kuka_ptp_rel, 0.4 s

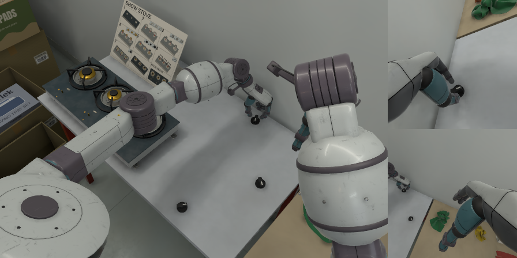R joints 136 36 -51 95 72 -115 48, 718 -171 582, 0 0 -100, 100 0 0, 119, tips 21 -14 152, 30 130 154, 6 130 155. L joints 113 20 -78 27 109 -62 -56, 1037 219 45, 1 -1 -100, -59 81 -2, 19, tips 22 -29 153, 23 -82 155, 9 -55 93. Torso joints 364. Base. Camera 188 -366 1183, 40 48 -78, 77 -63 1

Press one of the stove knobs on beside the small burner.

L: PTP_REL {A1 -0.94, A2 -0.61, A3 0.64, A4 -1.25, A5 -0.17, A6 0.44, A7 -1.18}
L: GRIP(7.3)
L: SET_thumb({thumb_x -0.9, thumb_y -6.0, thumb_z 0.1})
L: SET_index({index_x 0.1, index_y 7.5, index_z 0.1})
